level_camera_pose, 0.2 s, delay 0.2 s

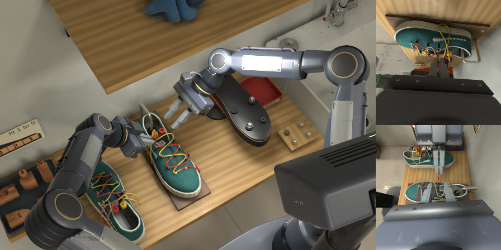R -37 1133 720, -62 69 -38, -57 -6 82, 28. L -107 1180 679, 53 78 32, -52 0 85, 4. Base. Camera 2135, 0 85 53, 100 -1 0
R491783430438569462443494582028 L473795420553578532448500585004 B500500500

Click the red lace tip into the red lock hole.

R485785427436566461448500585028 L473795420553579532448500585000
